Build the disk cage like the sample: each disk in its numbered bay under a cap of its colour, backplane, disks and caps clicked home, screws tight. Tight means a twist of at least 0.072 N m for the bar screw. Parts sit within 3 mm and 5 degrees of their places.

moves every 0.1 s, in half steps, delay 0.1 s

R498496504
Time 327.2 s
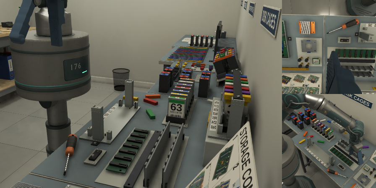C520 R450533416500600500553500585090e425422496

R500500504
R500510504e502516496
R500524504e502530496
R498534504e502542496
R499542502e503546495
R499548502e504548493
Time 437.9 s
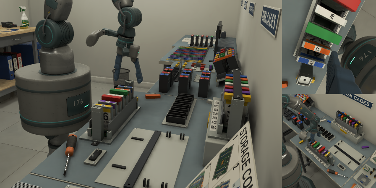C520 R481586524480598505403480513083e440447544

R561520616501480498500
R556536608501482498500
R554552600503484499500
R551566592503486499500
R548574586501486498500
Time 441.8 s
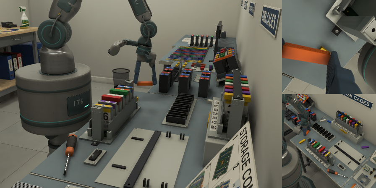C520 R497598557481598500402481495074e457454557

R443448418498532504500
R442472413496532503500
R441492410497528501500
R444506417497520501500
R451512429497510501500
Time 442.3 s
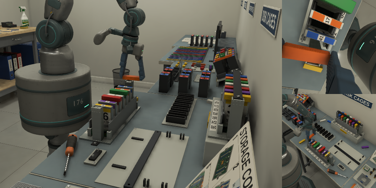C520 R482587535481598506405481523074e440447547

R466514453
R482512475
R493508492499500502500
hold
hold
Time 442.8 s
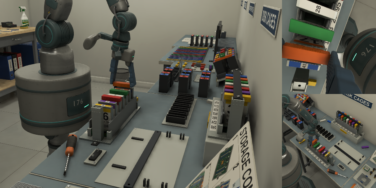C520 R475590524481598506406480527074e439447542

hold
R498502499501500498500
R498508499504500497500
R497514501504500497500
R497520501
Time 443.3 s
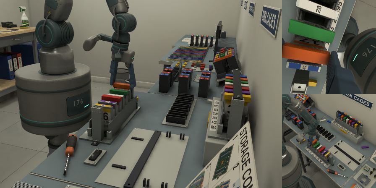C520 R475592524482598508406481527074e440447541

R499522502501500498500
R499522502
R498518499
hold
R498508499
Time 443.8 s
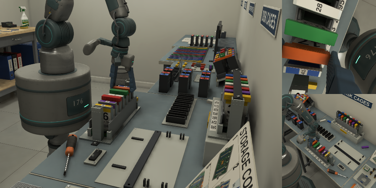C520 R475595524482598507406481527074e443449539

R498502499
R498500499
hold
hold
R497498501500500500500
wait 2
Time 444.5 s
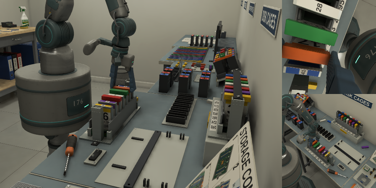C520 R475595524482598507406481527074e443449540

hold
R497498501501500498510
R497498501501500498509
hold
hold
R498496499
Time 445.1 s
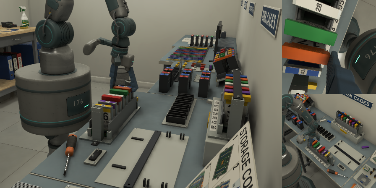C520 R474595524483598507406481527084e443449540

R498492499503500499500
R496482503
R495462509
R499452524
R504462549499502502500
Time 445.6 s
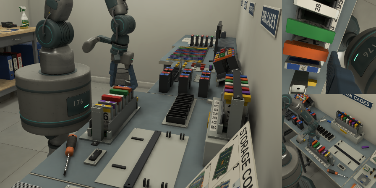C520 R474591524483598509406481527084e439447542

R508484574495502504500
R513508597493504505500
R514526607490506506500
R512540606488506505500
R513552597488506505500
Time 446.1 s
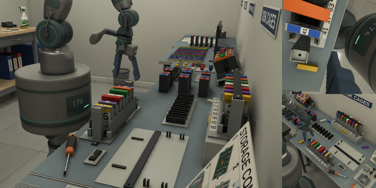C520 R477589545479598503407480531084e439446552

R510568584490506502500
R509576573496504500500
R507576560
R505568546501500498500
R501550528
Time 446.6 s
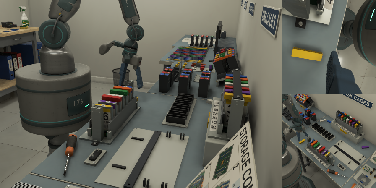C520 R481607567477597495409480536084e460456565

R499530515
hold
hold
hold
hold
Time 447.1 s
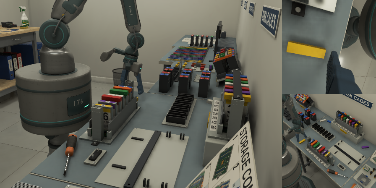C520 R481615571477597495409481536084e466461569

R496506500502500501500
R496516500
R496528498
R498534499
R497526501
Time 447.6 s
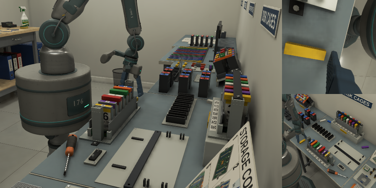C520 R481618571477597496409480536084e470464569

R497514501500500500460
R498504499500500500460
R498500499500500500460
hold
R496498500500500500490
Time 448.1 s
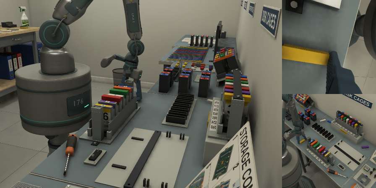C520 R481623571476597496409480536075e474467570

R496498500500500500490
R496496498500500500490
R497484496
R496464491
R491434477503500499500
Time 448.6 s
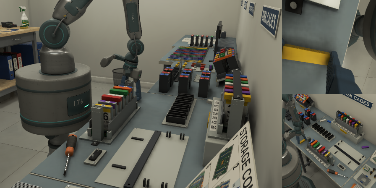C520 R481622570476597496409479536074e473466569

R490408463503498499500
R487394452503498499500
R487390448501498498500
R485400438501498498500
R482416427
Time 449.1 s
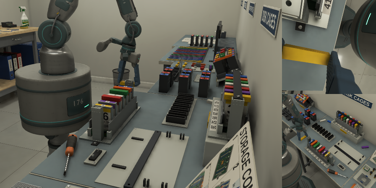C520 R479598561478598498408480534074e449450560

R479446410500496500500
R478472396498496499500
R476492386496496498500
R474500382496496500500
R471502383495496502500
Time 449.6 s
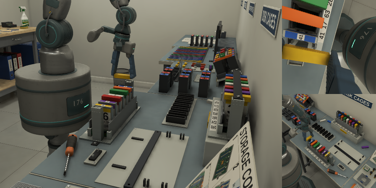C520 R474585536480598500407481531074e433444550

R472502381494498503500
R474500382494498503500
R474500382494498503500
R474502382494498503500
R473502384494500503500
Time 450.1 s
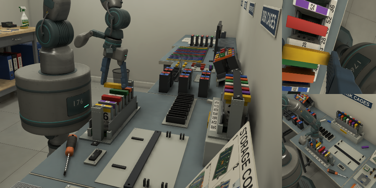C520 R466586505478598497407480530074e434446539

R476506395
R479512410
R484514440
R492514469
R497508489
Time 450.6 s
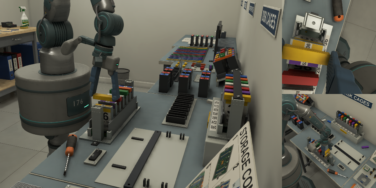C520 R461589480477597496407479530074e436450526

hold
R499498502
hold
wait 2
R500498504
hold
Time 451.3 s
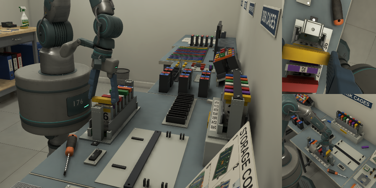C520 R460590478477597495407480530074e436451524

hold
hold
R499502502
R499508502
R501516503
R501522503498500499500
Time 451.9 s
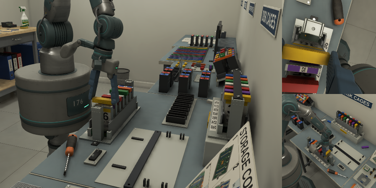C520 R460591478477597495407479530074e437451524

R499524502
R499520502
R499514502
hold
R499506502
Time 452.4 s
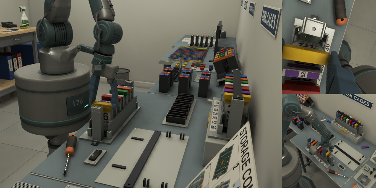C520 R461595478478597494407480530074e439453521

R499502502
R499500502
hold
hold
R499498502500500500500
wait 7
R499498502500500500510
R499498502500500500509
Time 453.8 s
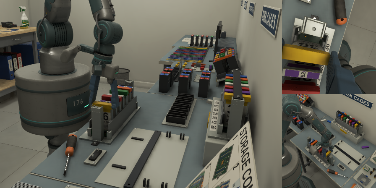C520 R461595478477597495407480530074e439453521

hold
hold
R499496502
R499492502
R498482504
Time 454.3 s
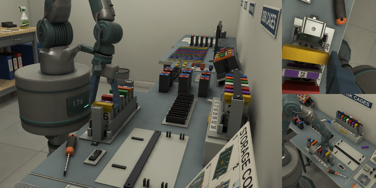C520 R460595478477597495407480530084e439453521

R501460507
R509446514497502501500
R533452528497504501500
R562470546498508499500
R586496561497510496500
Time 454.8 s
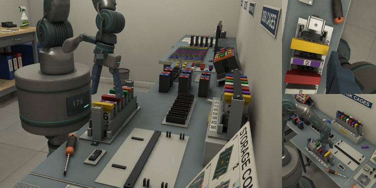C520 R464586481477597494407480532084e435449528

R601512571497512496500
R607522576497512496500
R607526576498512495500
R605526575501512494500
R605526575503512495500
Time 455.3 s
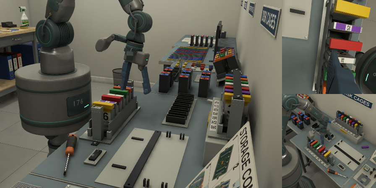C520 R490589499478597493411483542084e449453534

R607528576503512495500
R607528576503510495500
R605526575504510493500
R605526575505510494500
R605526575505510494500
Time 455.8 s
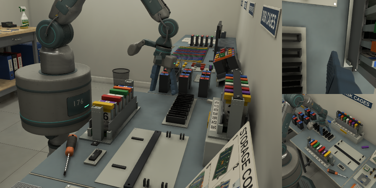C520 R519596519481598496415486552084e468463540

R608526574505508494500
R608526574507508495500
R605526575507508495500
R605528575509508496500
R605526575508506497500
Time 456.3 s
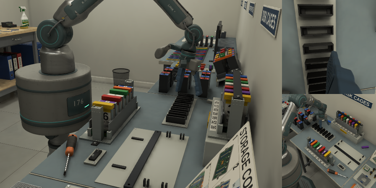C520 R549603539483599502420486558084e485479547

R606526574508506497500
R604526573508506497500
R597530569510504498500
R586532561510502498500
R557530541
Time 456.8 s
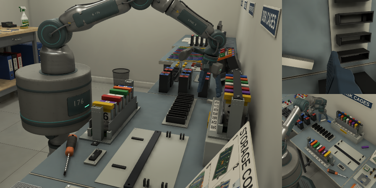C520 R577611559483598509423481561084e501505555

R529522522504502497500
R510510507
hold
hold
hold
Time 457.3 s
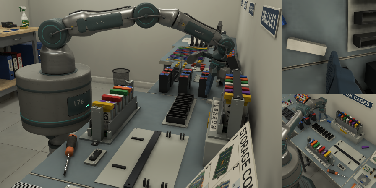C520 R586616565484598512424480561084e506520557

hold
hold
R495496497
hold
hold
hold
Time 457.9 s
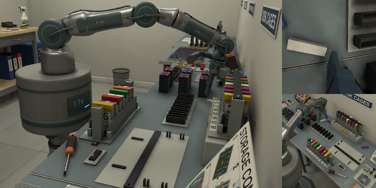C520 R586616565484598513423480561084e506520557

R496504500
R494514499
R494526499
R494532499
R496526500
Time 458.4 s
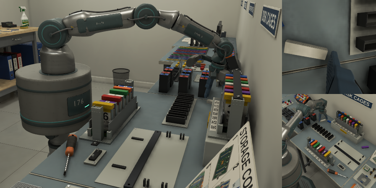C520 R586621565484598513423480561084e506522557

R496514500500500500460
R497502501498500499460
R496498500498500499460
R496496500500500500460
R496498498500500500490
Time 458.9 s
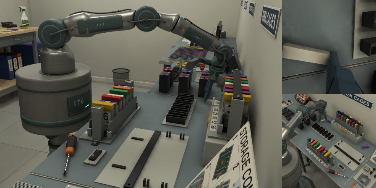C520 R585624565484598512423480561075e507524557

R496498498500500500490
R496496500500500500490
R492484498
R483470493
R458454480
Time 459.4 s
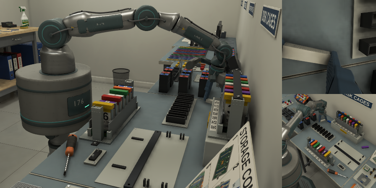C520 R585622565484598512423480561074e506523557

R432446467
R409448454
R393458446
R387462443
R387464441499496502500
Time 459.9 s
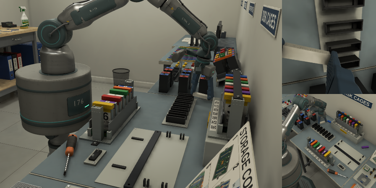C520 R563611554485598512423481561074e496494552

R387464441497492501500
R388466442497490501500
R388464442497490501500
R387466441496488503500
R387464441496486503500
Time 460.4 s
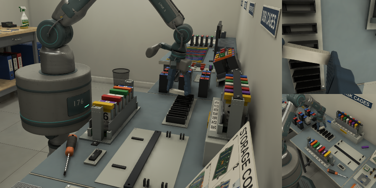C520 R534601538486599510419483555074e478471545

R388464442496486503500
R388464442498486504500
R387466441498486504500
R387468441498486504500
R388470442500484504500
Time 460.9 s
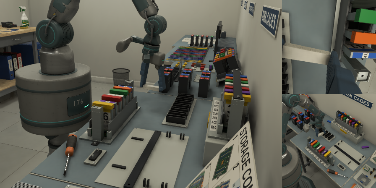C520 R503592523484599506412483545074e458456540

R388476442501484503500
R391484441501484503500
R397492446501484503500
R411500454502486505500
R440508468500492504500
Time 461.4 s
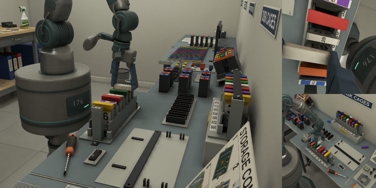C520 R475588509483598506407481531074e439448537

R469510482499496502500
R489506492
hold
hold
hold
hold
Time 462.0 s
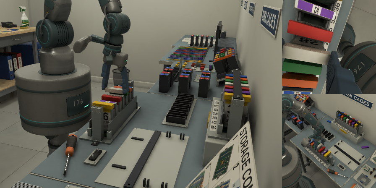C520 R469590505481598506406480528074e437448534

R499498502
R501498503
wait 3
R499504502
R499510502497498501500
R499516502
